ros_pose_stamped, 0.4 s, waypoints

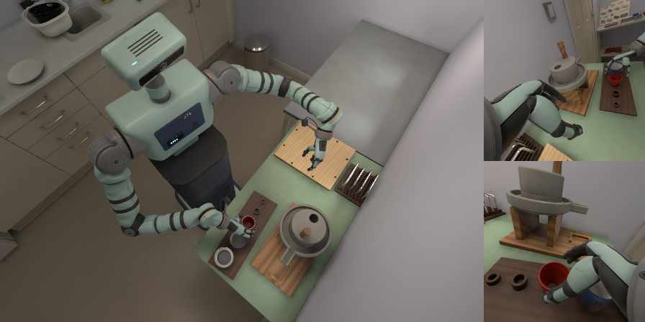R 438 -17 856, 3 56 -83, 100 -5 1, 70, tips 13 -2 105, 18 81 106, 3 81 105. L 446 305 1022, -21 -35 -91, -86 51 0, 34, tips 13 -7 104, 13 -71 105, 6 -36 62. Base. Camera 596 -139 1876, -35 27 -90, 67 74 -4
right_pose: {position: {x: 0.4377, y: -0.0169, z: 0.8559}, orientation: {x: -0.691, y: -0.661, z: -0.213, w: 0.199}}
right_gripper: {position: 0.0703}
right_thumb: {thumb_x: 0.0127, thumb_y: -0.0018, thumb_z: 0.1047}
right_index: {index_x: 0.0177, index_y: 0.0815, index_z: 0.1058}
right_middle: {middle_x: 0.0030, middle_y: 0.0809, middle_z: 0.1052}
left_pose: {position: {x: 0.4455, y: 0.3047, z: 1.0215}, orientation: {x: 0.485, y: -0.850, z: 0.103, w: 0.180}}
left_gripper: {position: 0.0337}
left_thumb: {thumb_x: 0.0128, thumb_y: -0.0074, thumb_z: 0.1042}
left_index: {index_x: 0.0126, index_y: -0.0712, index_z: 0.1054}
left_middle: {middle_x: 0.0057, middle_y: -0.0362, middle_z: 0.0619}
base: {forward: 0.0000, left: 0.0000, turn_left: 0.000}

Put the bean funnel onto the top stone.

right_pose: {position: {x: 0.4377, y: -0.0083, z: 0.8429}, orientation: {x: -0.691, y: -0.661, z: -0.213, w: 0.199}}
right_gripper: {position: 0.0615}
right_thumb: {thumb_x: 0.0127, thumb_y: 0.0064, thumb_z: 0.1051}
right_index: {index_x: 0.0178, index_y: 0.0777, index_z: 0.1062}
right_middle: {middle_x: 0.0031, middle_y: 0.0778, middle_z: 0.1052}
left_pose: {position: {x: 0.4455, y: 0.3048, z: 1.0215}, orientation: {x: 0.484, y: -0.850, z: 0.103, w: 0.180}}
left_gripper: {position: 0.0340}
left_thumb: {thumb_x: 0.0128, thumb_y: -0.0073, thumb_z: 0.1042}
left_index: {index_x: 0.0126, index_y: -0.0714, index_z: 0.1054}
left_middle: {middle_x: 0.0057, middle_y: -0.0362, middle_z: 0.0620}
